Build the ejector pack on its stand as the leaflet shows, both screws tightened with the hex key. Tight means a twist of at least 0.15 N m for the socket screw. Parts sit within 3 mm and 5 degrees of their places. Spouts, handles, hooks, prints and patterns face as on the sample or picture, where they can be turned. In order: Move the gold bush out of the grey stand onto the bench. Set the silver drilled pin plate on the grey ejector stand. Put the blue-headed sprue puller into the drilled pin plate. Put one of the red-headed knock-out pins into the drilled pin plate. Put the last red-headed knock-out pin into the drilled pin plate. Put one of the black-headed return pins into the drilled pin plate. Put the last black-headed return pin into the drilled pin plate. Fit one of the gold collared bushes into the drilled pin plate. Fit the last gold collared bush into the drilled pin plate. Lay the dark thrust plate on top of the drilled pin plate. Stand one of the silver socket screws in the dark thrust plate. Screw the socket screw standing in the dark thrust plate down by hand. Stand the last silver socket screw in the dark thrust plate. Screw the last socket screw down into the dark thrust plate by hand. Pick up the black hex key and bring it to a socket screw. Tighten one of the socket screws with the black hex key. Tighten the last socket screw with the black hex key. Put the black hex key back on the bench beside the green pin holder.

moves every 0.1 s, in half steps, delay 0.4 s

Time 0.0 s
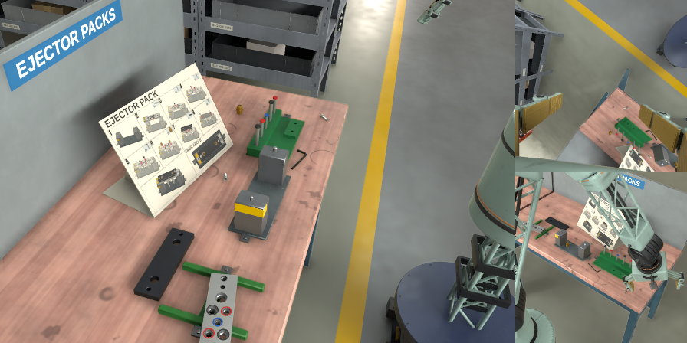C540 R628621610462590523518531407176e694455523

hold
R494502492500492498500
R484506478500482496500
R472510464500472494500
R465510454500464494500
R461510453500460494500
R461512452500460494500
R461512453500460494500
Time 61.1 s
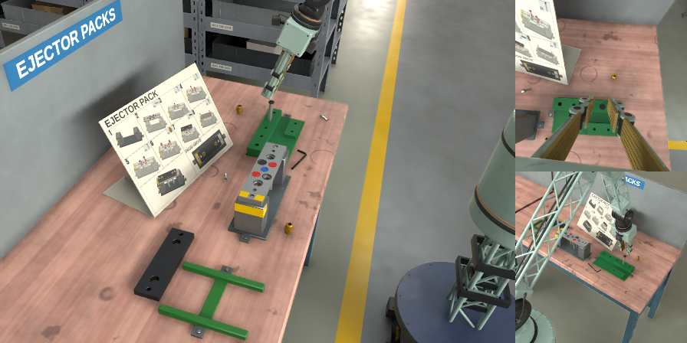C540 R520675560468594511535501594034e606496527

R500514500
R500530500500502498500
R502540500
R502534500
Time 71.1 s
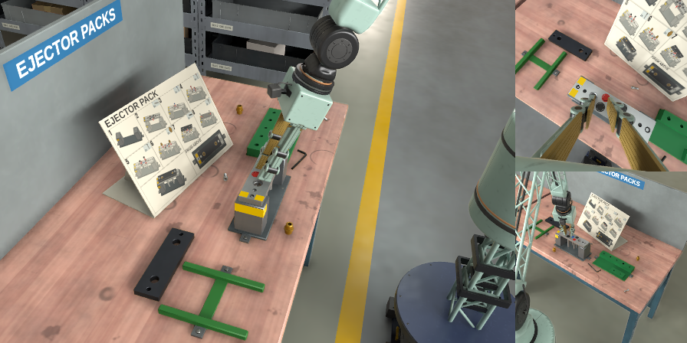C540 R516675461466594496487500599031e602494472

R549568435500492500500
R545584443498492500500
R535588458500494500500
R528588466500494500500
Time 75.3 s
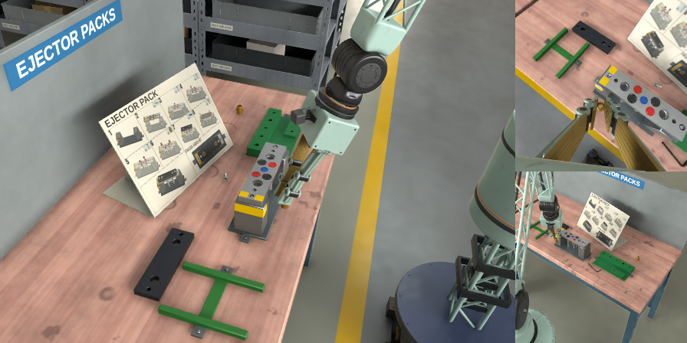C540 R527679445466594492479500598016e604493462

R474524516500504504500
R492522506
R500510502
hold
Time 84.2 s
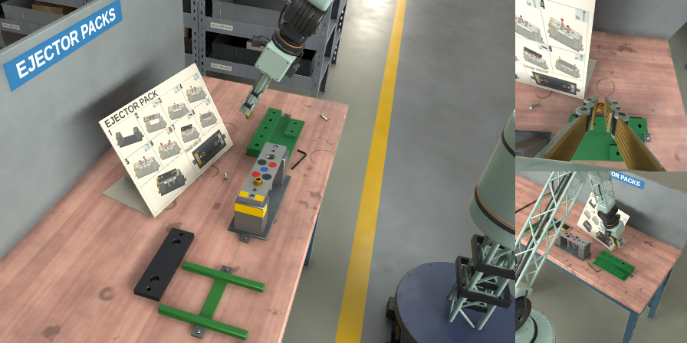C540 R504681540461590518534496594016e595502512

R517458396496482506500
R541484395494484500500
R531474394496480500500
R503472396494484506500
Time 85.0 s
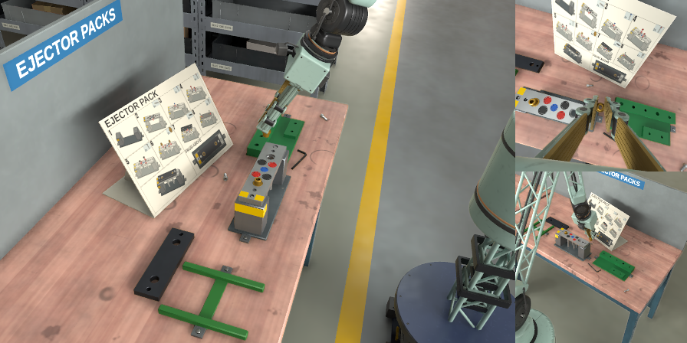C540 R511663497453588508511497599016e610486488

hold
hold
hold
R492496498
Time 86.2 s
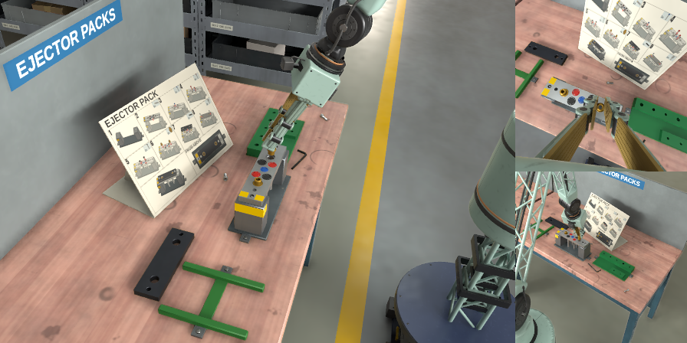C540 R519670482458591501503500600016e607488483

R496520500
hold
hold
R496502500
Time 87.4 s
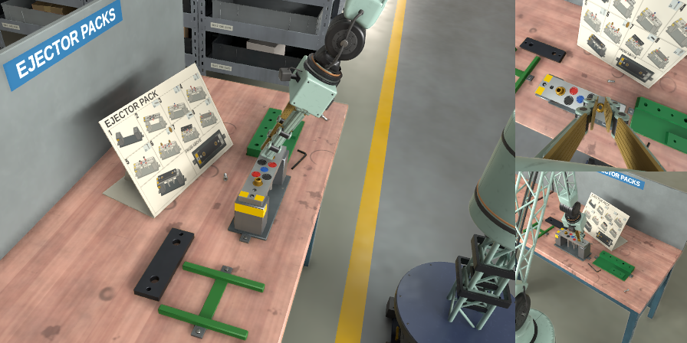C540 R518677482458591501503500600020e602492482

R496462494500496500539
R480446474502486500500
R459446451504474498500
R441466429504464496500
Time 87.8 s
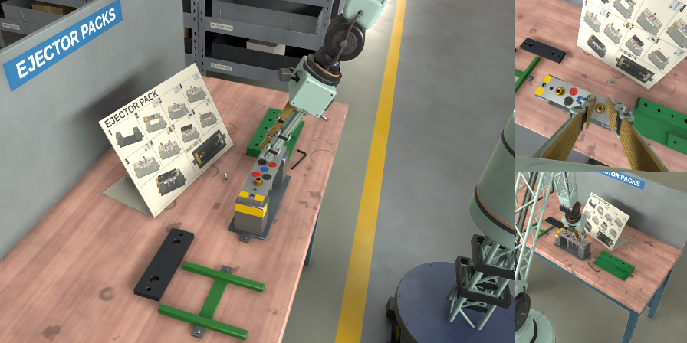C540 R518677482458591501503500600031e602493482

R433484417504460496500
R427498409502460496500
R427504405500460496500
R429508409498460498500
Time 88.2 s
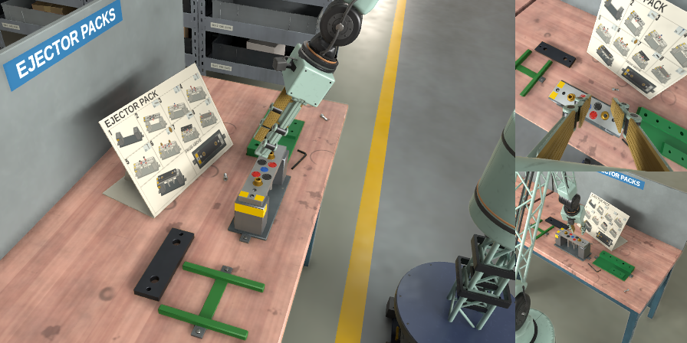C540 R513667475459591497490498599060e607488481

R429516409498458500500
R429520409496458500500
R431522411496458500500
R431528413494458502500
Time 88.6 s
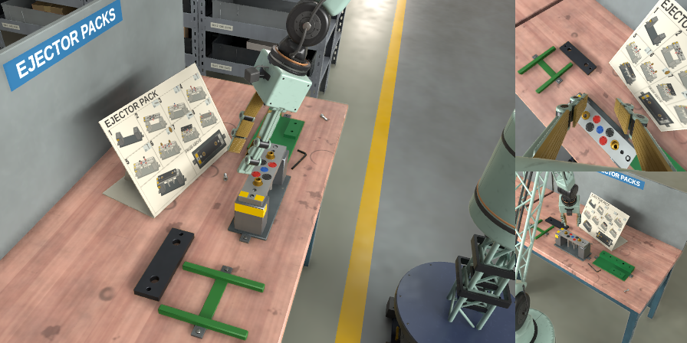C540 R499667458465593489463497593070e601494475

R433532413494458502500
R435534417492460504500
R435536419492460504500
R437542421490460506500
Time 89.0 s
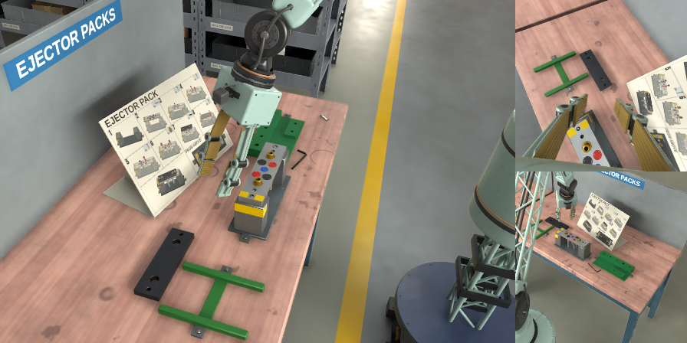C540 R485672440472594480437498578070e591505469

R439548423490460506500
R443558429490462508500
R451560439490464508500
R465556458490472506500
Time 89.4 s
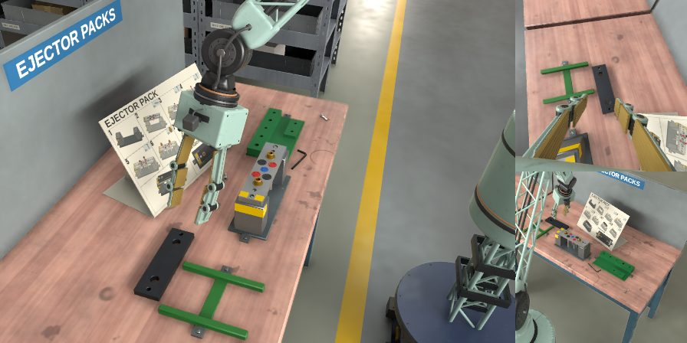C540 R472678423480594471418500557070e579520464

R480544476492482504500
R490524490494492504500
hold
hold
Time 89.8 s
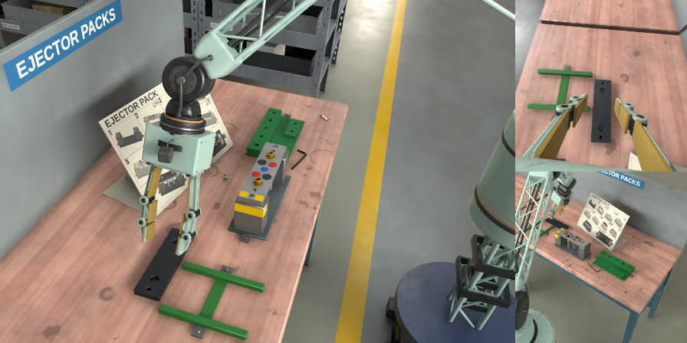C540 R462690410487592463405500533070e568541459

R500500502
hold
hold
hold
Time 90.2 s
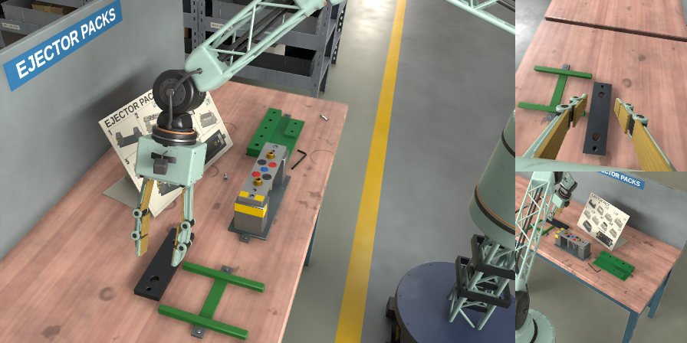C540 R460694407489591460404500527070e565549459

R500516500
R500530500
R498544500
R498544500498500500500
R498540500
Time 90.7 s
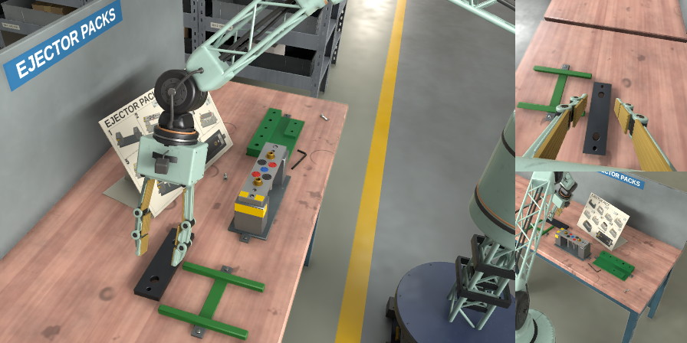C540 R460694408488591459404499527070e565549459

R500530500
R500516500
hold
hold
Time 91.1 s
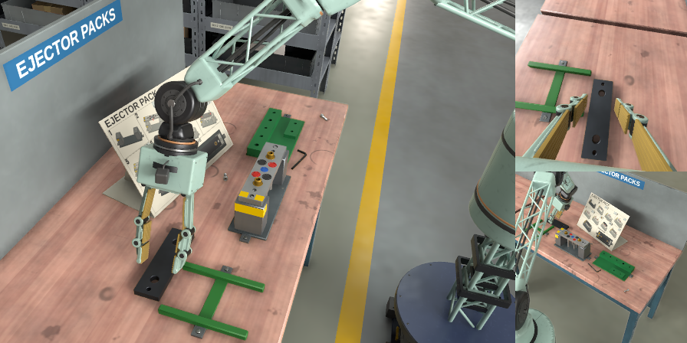C540 R460701408488590459404500527070e563554459

R502500500500500500490
R502500500500500500460
R500500500500500500460
R498500500500500500460
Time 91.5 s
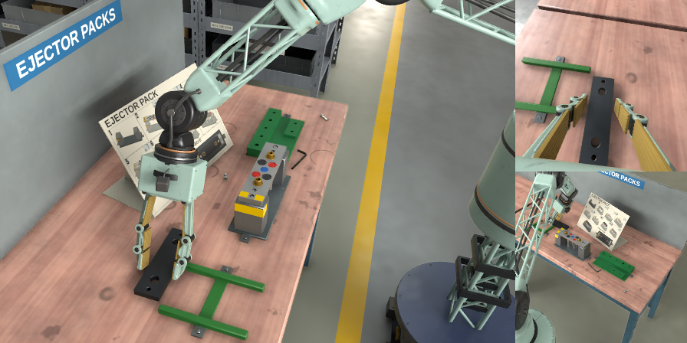C540 R460705408488590459404500527070e561557459

R500502500500500500490
R500502500500500500490
R500502500500500500490
hold
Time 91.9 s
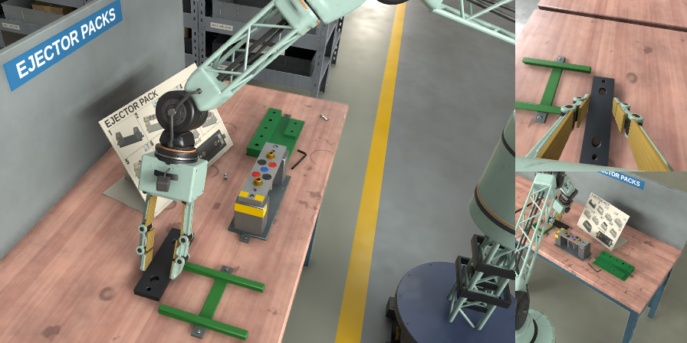C540 R460705408488590458404500527057e562556459

hold
hold
hold
hold
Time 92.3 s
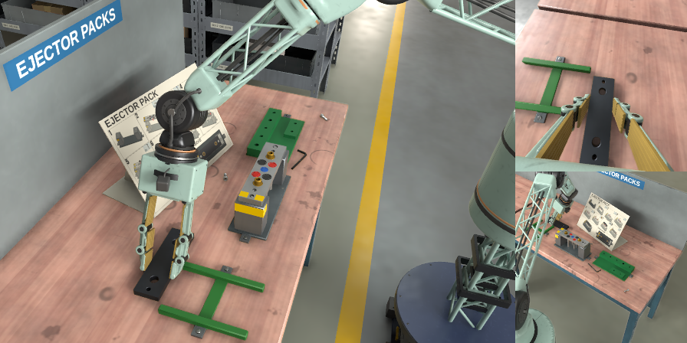C540 R460705408488590459404500528057e562556459

hold
hold
hold
hold
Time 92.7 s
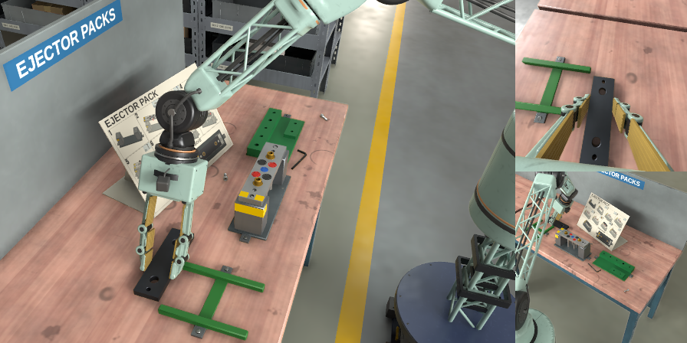C540 R460705408488590458404500527057e562557459

hold
hold
R500488500
R500470502
R502440504
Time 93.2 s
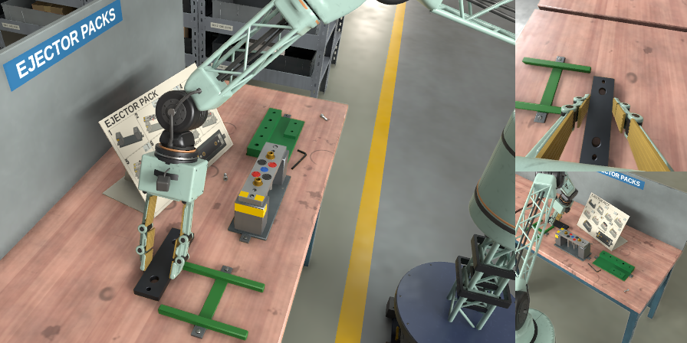C540 R460705408488590458404500527057e562556459

R510414512
R528400530
R547404549
R561414565
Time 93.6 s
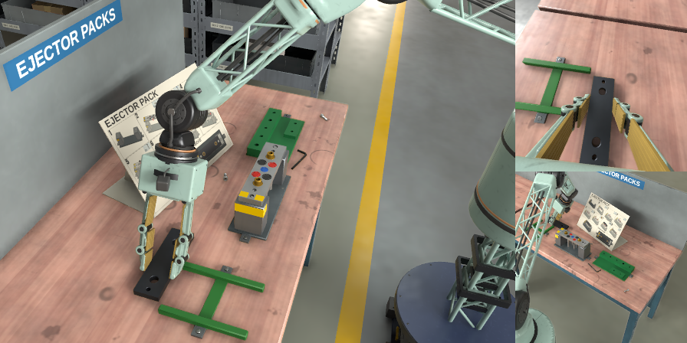C540 R460704407488590458404500527057e562555460

R569428571
R571438573
R575442575
R575448577
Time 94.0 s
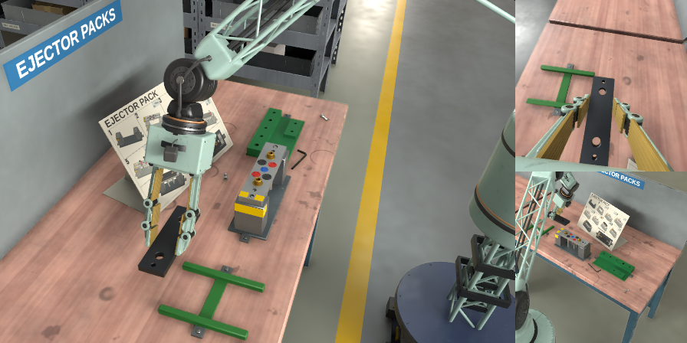C540 R463690411487590458404499528057e568539463

R577454579
R577458579
R581462581
R581468583
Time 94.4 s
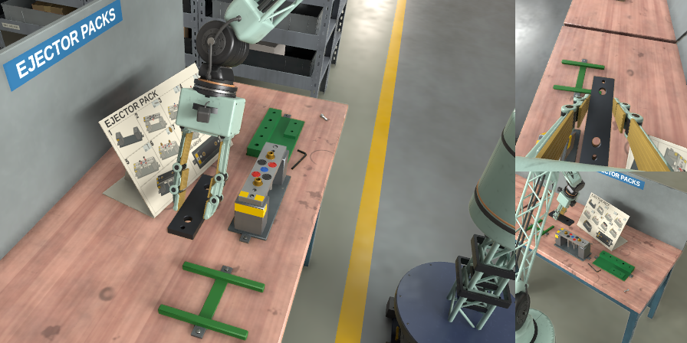C540 R477676426486589458404498528057e578520473

R581476583
R577492579
R571508571
R551522551
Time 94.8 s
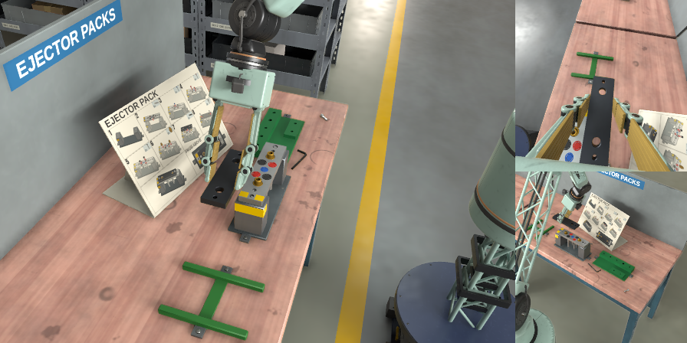C540 R495667444486590458404498528057e588507482

R530528532
R512518512
hold
hold
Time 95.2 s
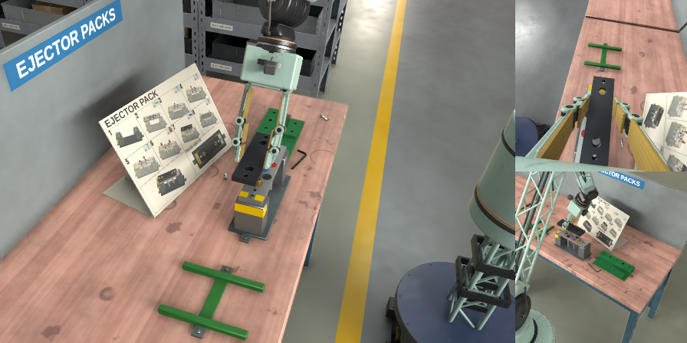C540 R510666459486589457404499528057e596498492

hold
hold
R502496502502500500500
hold
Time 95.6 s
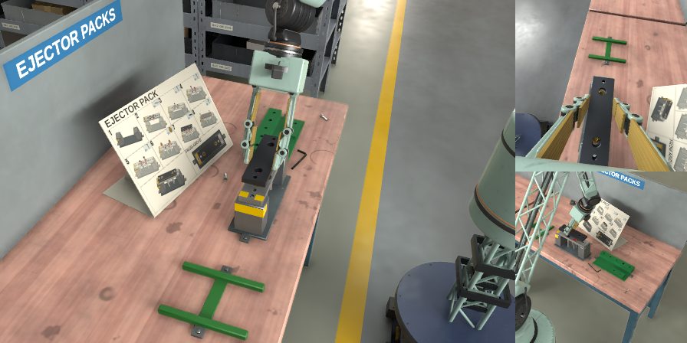C540 R514670464488590458404500527057e595500494

hold
hold
hold
R502492500
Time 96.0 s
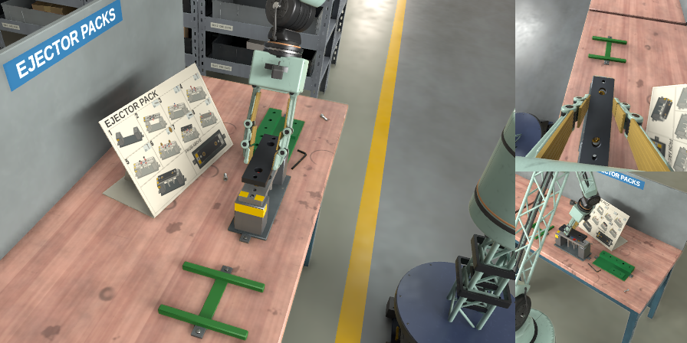C540 R514670463488590458404500527057e595500494

hold
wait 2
R500504502
R502512502502502498500
R502516502
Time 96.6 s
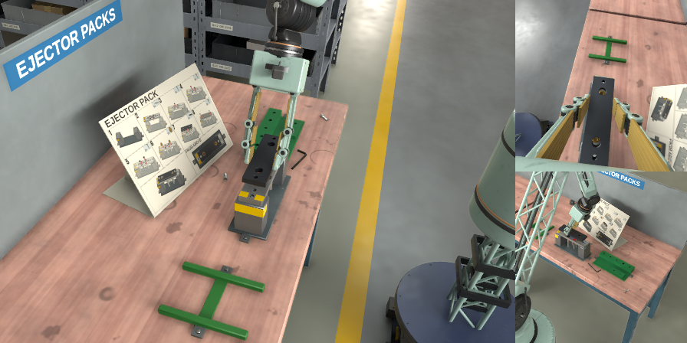C540 R514670463488590459404500527057e595499494

R502512502
R500508502
R500508502
R500506502
R502506502
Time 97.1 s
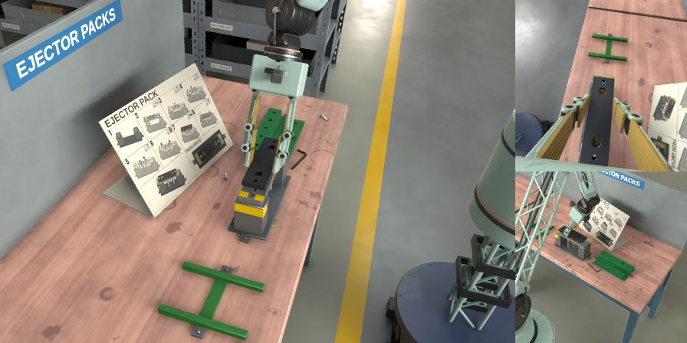C540 R514673463488590459404501528057e593501494

hold
hold
R500496500502500500500
hold
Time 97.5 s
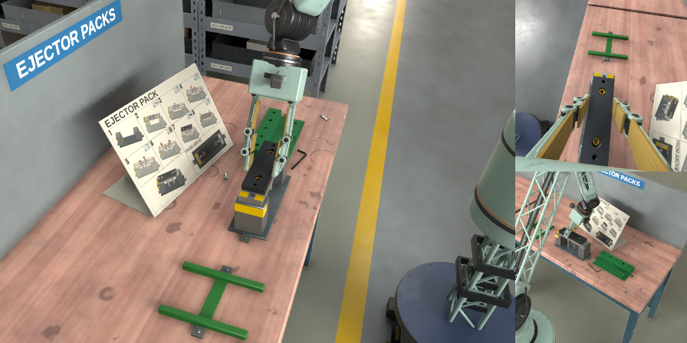C540 R514676464488590459404500528057e592503494

hold
hold
hold
R502502500500500500515
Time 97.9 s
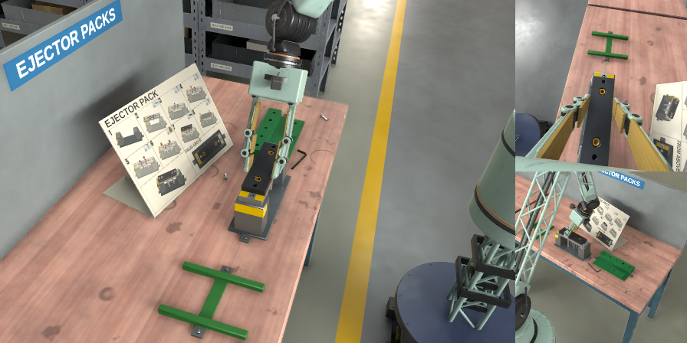C540 R514677464488590458404500528057e591503494

hold
hold
R500502500
hold
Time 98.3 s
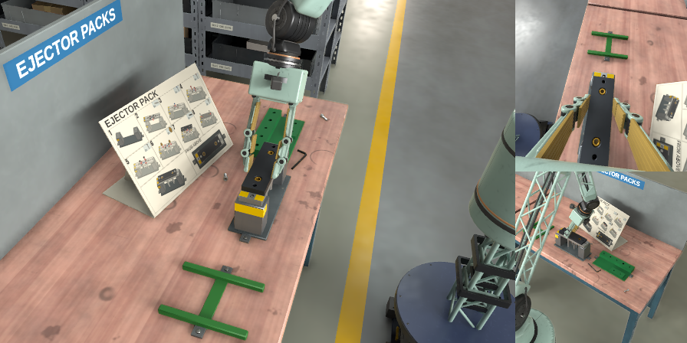C540 R514677463488590459404500528057e591503494

hold
hold
hold
R500482500500502500500
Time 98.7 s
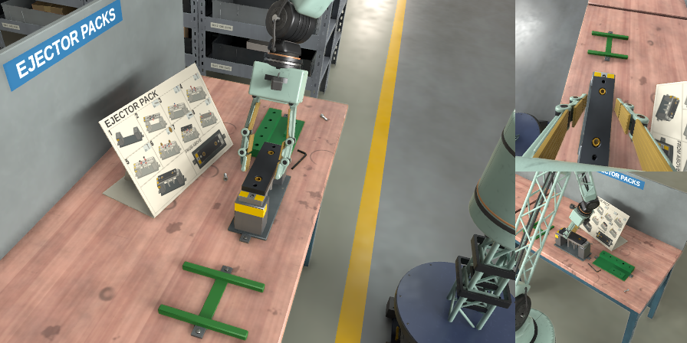C540 R514677464488590459404500528072e591504494

R500464500500504500461
R498456502498516500500
R496464502496528502500
R492474506496536502500
R490478510496538504500
R486484512498540502500
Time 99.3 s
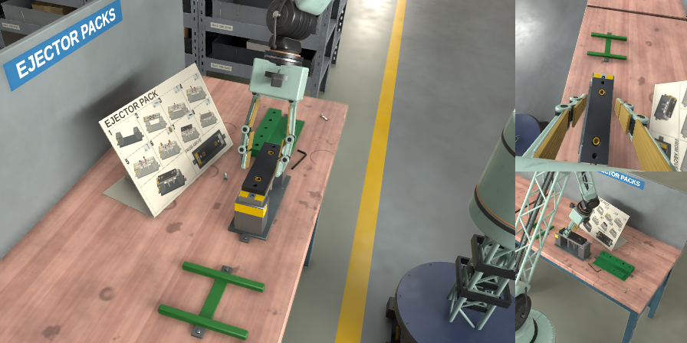C540 R514674464487590459404500530072e593501494

R484490514498540502500
R482496514498540502500
R480502518498540500500
R480506518500540500500
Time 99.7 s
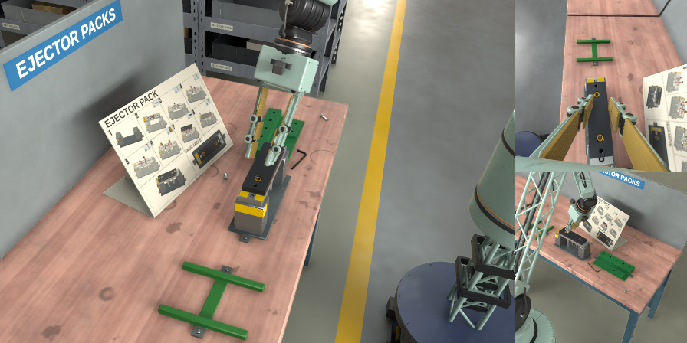C540 R513668465476589461414500551033e599495494

R480508516500540498500
R482512516502540498500
R480514518502540498500
R482516516502540498500
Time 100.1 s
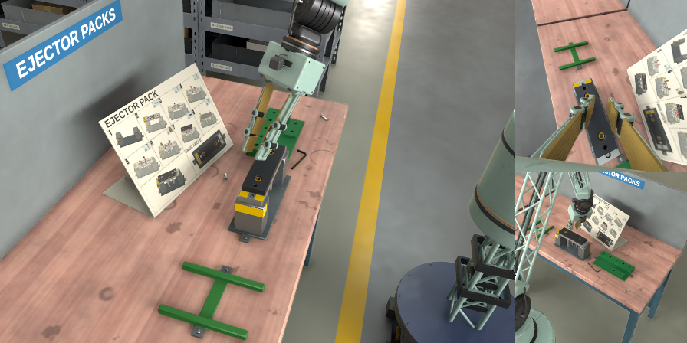C540 R510666467467588466429500571033e602493492

R482514516500540498500
R482516514502540498500
R482516516502540498500
R482516514502540496500
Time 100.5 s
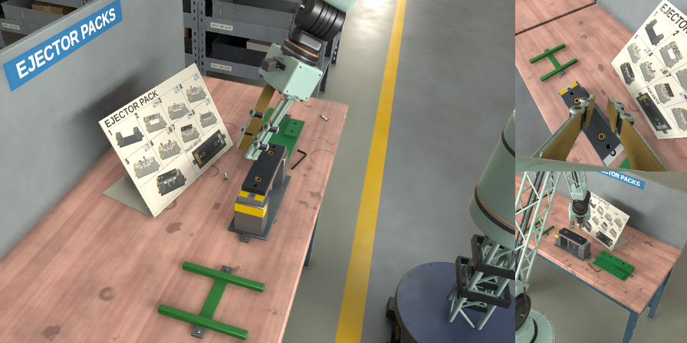C540 R505669471459589478455502589033e601493489

R482516514502540496500
R480518514500540496500
R482516512500540496500
R482516514500540496500
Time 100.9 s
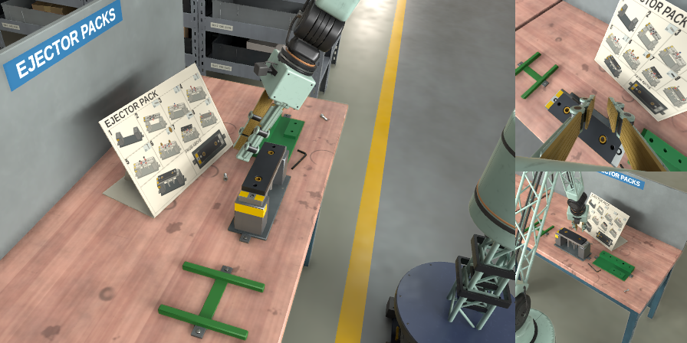C540 R502673475457589489482503598033e599495485

R482516512500540494500
R484518512498538494500
R484518510498538494500
R486520510496540494500
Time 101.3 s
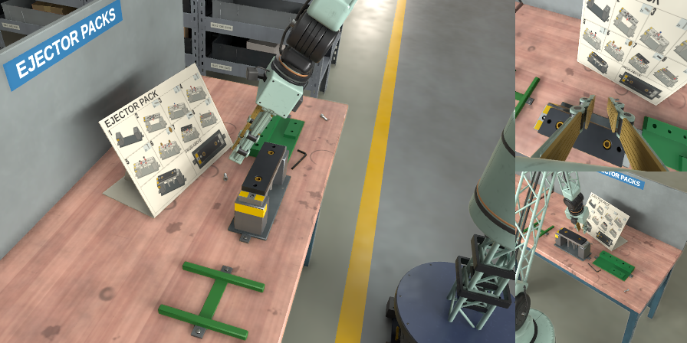C540 R499677478458591501511504599033e595499480

R486520512496540494500
R486520512494540494500
R488520510494538494500
R490524510494538494500
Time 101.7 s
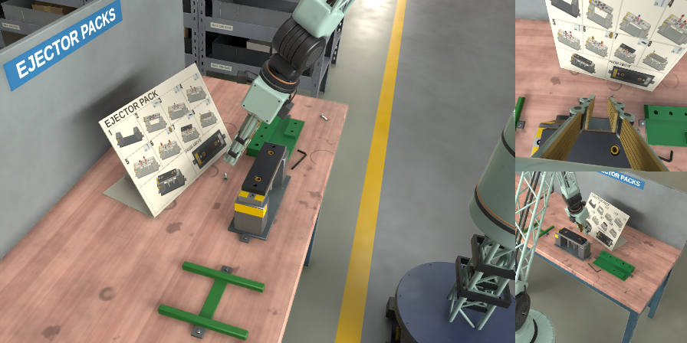C540 R496681480464593510538504593033e591504477

R490522510492538494500
R492520508492538494500
R492522508490536492500
R492522506490536492500
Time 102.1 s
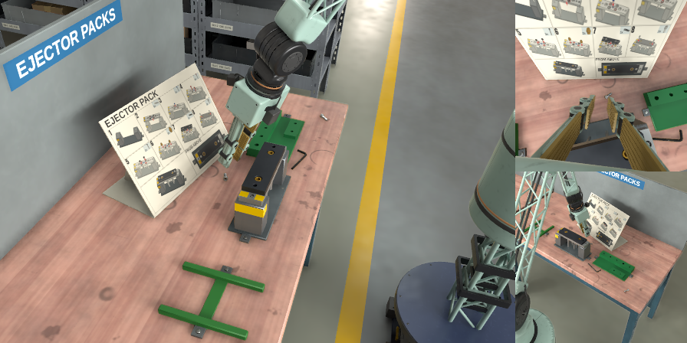C540 R494685482472595515562506578033e586510475

R494524508488536492500
R494524504486536492500
R496522504486536492500
R496524504484536492500
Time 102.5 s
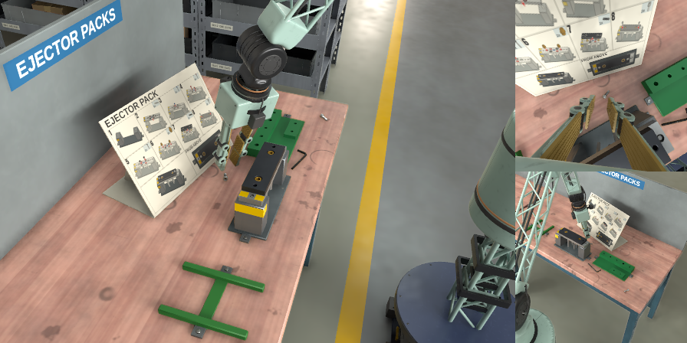C540 R492690484482597516581506558033e581516476

R496524504484534490500
R498522504484530490500
R498518500486526492500
R500510500490518496500
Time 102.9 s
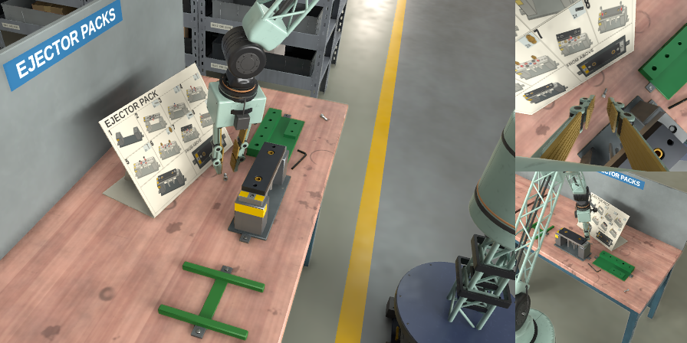C540 R491694485491599511594505534033e576522480

hold
hold
hold
hold
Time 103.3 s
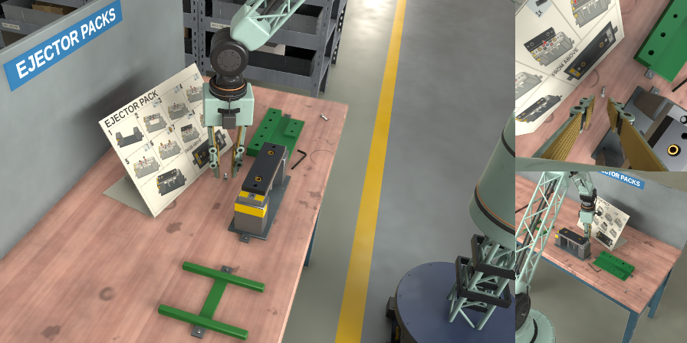C540 R490699486500600502599500512033e572529485

R500512500500498500500
R500524502500496500500
R500532502502496500500
R502528502502496500500
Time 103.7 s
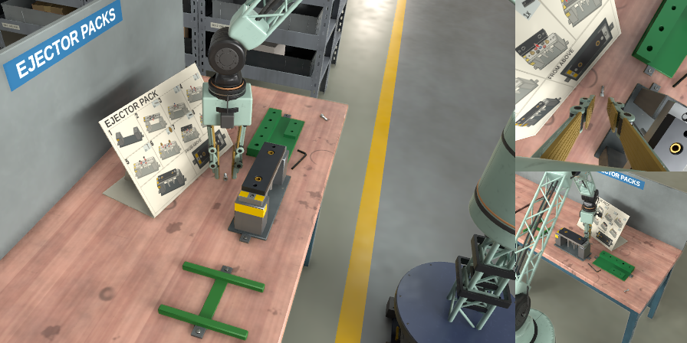C540 R490699486500600500600500508033e572529486

R502524498
R500520500
hold
hold
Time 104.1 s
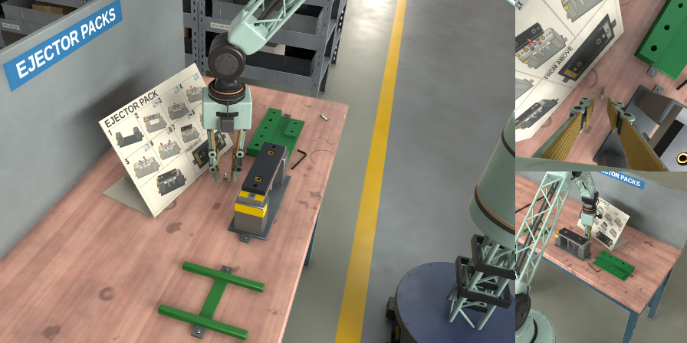C540 R490703486500600500599500510033e570532486

R500502500500500500467
hold
hold
hold
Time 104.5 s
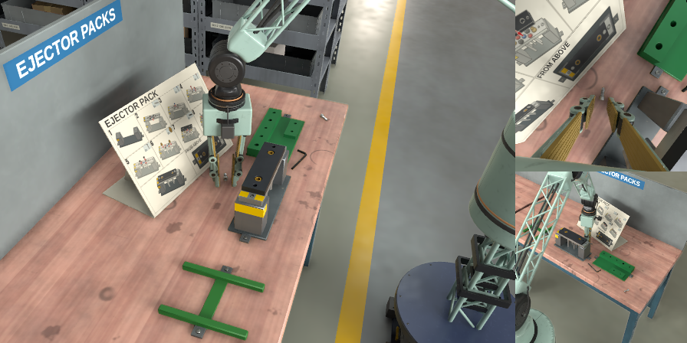C540 R490707486500600501599500512033e569534486

hold
hold
hold
hold
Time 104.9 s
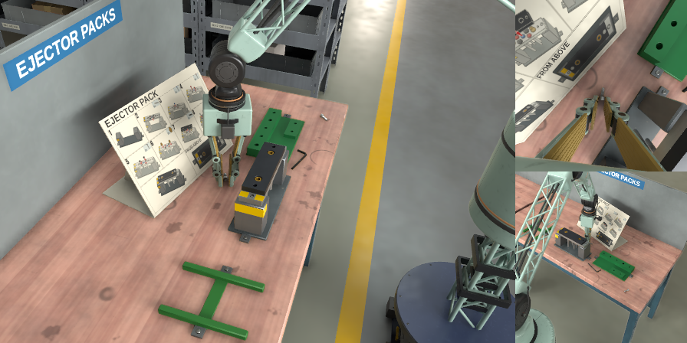C540 R490707486500600500599500512013e569534486

hold
hold
R500482500
R500464500496500500500
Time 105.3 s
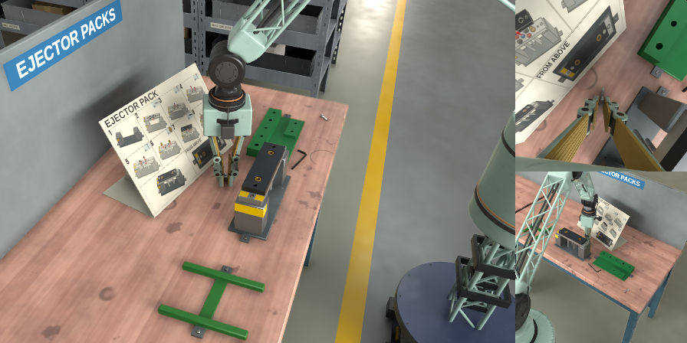C540 R490707486500600501599500512011e569535486

R504446500486504500500
R508446502474506496500
R512446502466508496500
R514448504460510497500
R520452504458512497500
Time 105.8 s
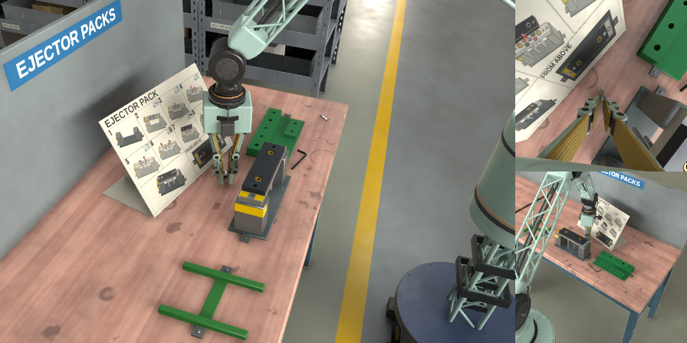C540 R490705486500600500599500512011e570532486

R522452504456510497500
R524454504456510497500
R526458506458510499500
R528458508458510501500
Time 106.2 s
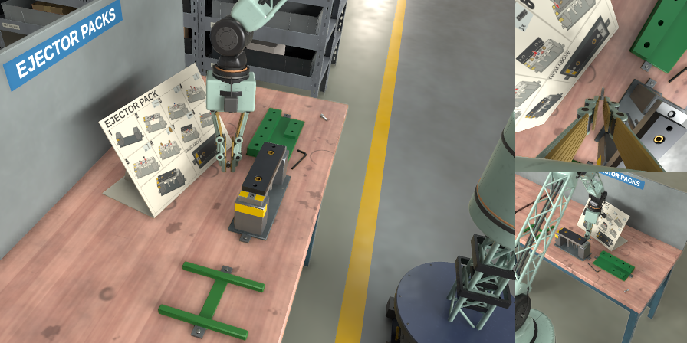C540 R492693486500598482600501506011e575525496

R530458508458510501500
R532458508456510501500
R534460506456508501500
R536460508456508503500
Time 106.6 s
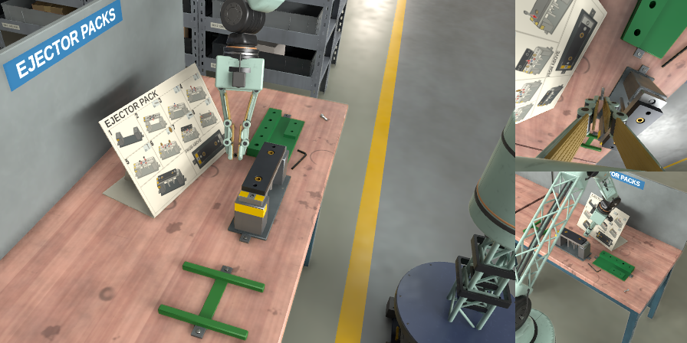C540 R497683486499590456600500498011e579522510

R536462510458510505500
R538466509458510505500
R540468509458508505500
R542472509458508505500
